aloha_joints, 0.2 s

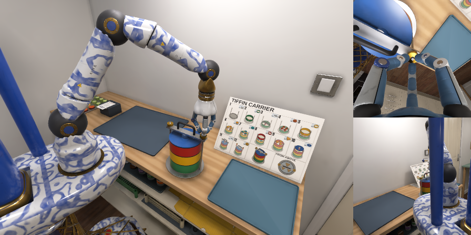R joints 11 29 -21 94 11 59 39, 494 -213 233, 0 0 -100, 29 -96 0, 13, tips 0 -15 146, 13 8 147, -12 7 146. Torso joints 580. Base. Camera 23 -621 648, 54 68 -50, 78 -63 0
[0.187, 0.502, -0.361, 1.641, 0.194, 1.032, 0.672, 0.09, 0.000, -0.015, 0.146, 0.013, 0.008, 0.147, -0.012, 0.007, 0.146, 0.580, 0.000, 0.000, 0.000]

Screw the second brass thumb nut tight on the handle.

[0.270, 0.489, -0.250, 1.643, 0.133, 1.022, 0.212, 0.10, 0.000, -0.015, 0.146, 0.013, 0.008, 0.147, -0.012, 0.007, 0.146, 0.580, 0.000, 0.000, 0.000]
